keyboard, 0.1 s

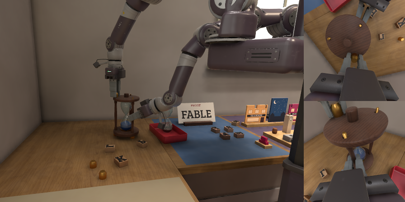R -81 260 857, -76 50 41, 48 0 88, 12. L -166 157 884, 0 100 1, -32 1 -95, 23. Base. Camera 365, 1 21 98, 100 -3 0

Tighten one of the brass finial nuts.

R> x12 L> e2 x5
